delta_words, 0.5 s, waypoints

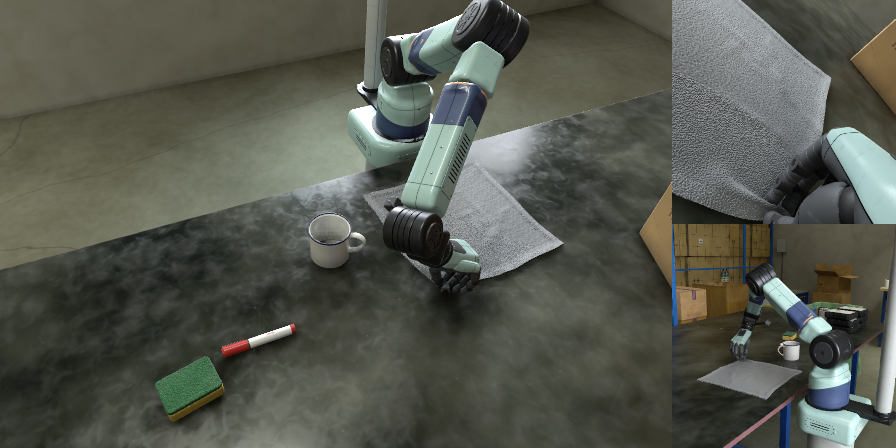R 217 786 607, 0 100 0, 90 0 44, 5, tips 15 34 125, 21 53 125, 4 54 125, -13 51 122, -28 56 109. Camera 803, 0 72 70, 100 0 0

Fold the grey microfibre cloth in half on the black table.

R right 4 up 16 away 2 close 5t500510499i500493499m500494500r500495499l501494500
